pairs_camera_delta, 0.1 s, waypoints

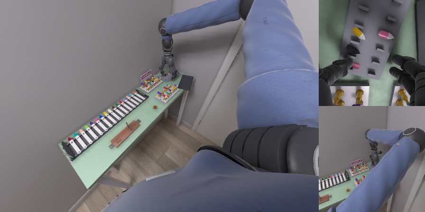R 72 -263 923, 6 67 74, 79 42 -45, 80, tips 0 -52 177, 15 51 178, -15 51 178. Base. Camera 572, 0 -64 -77

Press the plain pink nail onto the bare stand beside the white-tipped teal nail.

position x=+5 y=+6 z=-6 rotation rx=-0.7 ry=+0.1 rz=-1.0 grip=-2 thumb thumb_x=+0 thumb_y=+2 thumb_z=+0 index index_x=+0 index_y=-1 index_z=+0 middle middle_x=+0 middle_y=-1 middle_z=+0 | base forward=+0 left=+0 turn_left=+0.0
